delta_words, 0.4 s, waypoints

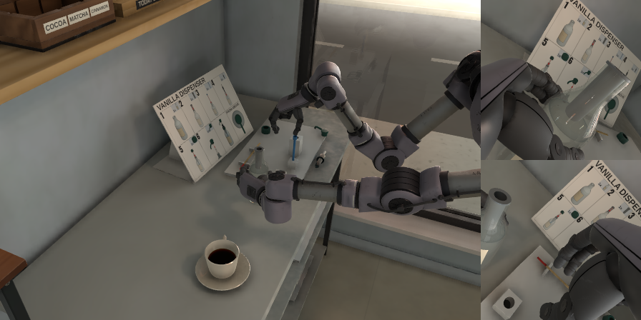R 149 707 1201, -2 100 4, -97 -3 22, 45, tips 15 17 125, 23 77 125, 5 77 125, -11 40 66, -27 38 59. L 58 798 1096, 28 26 92, 96 0 -29, 58, tips 16 -11 124, 24 -83 125, 5 -84 126, -14 -84 122, -35 -78 109. Base. Camera 1694, 0 57 82, 100 0 0

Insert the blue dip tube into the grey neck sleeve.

R right 55 down 20 away 64 tipnear 2 cw 2 tipright 1 close 1t500502500i500499500m500500500r500500499l500500500 L right 0 tipaway 0 close 14t503471495i499516498m500510498r500504500l499501500 B500500500
